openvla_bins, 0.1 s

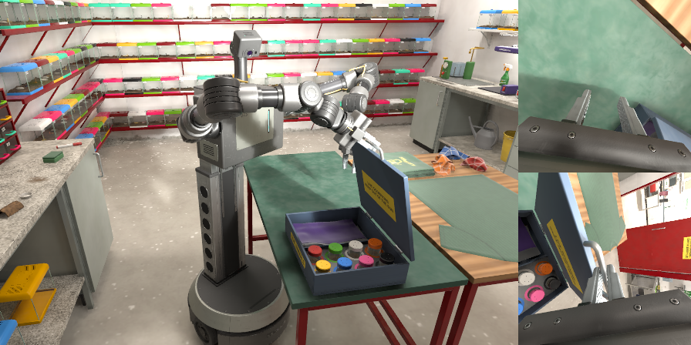R 361 -86 1095, 81 45 37, 56 -79 -26, 10. L 397 -19 1525, 0 91 41, 51 35 -79, 46. Base. Camera 799, 0 -91 -42

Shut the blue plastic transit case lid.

118 132 128 128 128 128 16 128 128 128 128 128 128 107 128 128 128
